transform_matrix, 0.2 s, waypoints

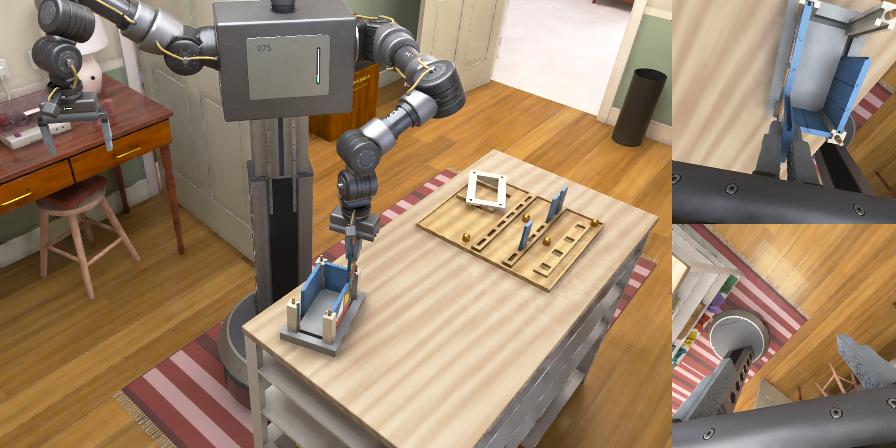R 344 -506 445, 0 0 -100, 0 -100 0, 110. L 528 88 192, 0 -1 -100, -57 -82 0, 8. Base. Camera 1608 -226 1141, -77 19 -61, 22 98 3
right matrix: 1.000 0.000 0.000 0.344 0.000 -1.000 0.001 -0.506 0.000 -0.001 -1.000 0.445; gripper: 0.110
left matrix: 0.821 -0.571 -0.001 0.528 -0.571 -0.821 -0.005 0.088 0.003 0.005 -1.000 0.192; gripper: 0.008
base: 0.000 0.000 0.000

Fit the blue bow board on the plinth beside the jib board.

right matrix: 1.000 0.000 0.000 0.344 0.000 -1.000 0.001 -0.507 0.000 -0.001 -1.000 0.445
left matrix: 0.821 -0.571 -0.001 0.528 -0.571 -0.821 -0.005 0.088 0.002 0.004 -1.000 0.187; gripper: 0.000
base: 0.000 0.000 -0.001
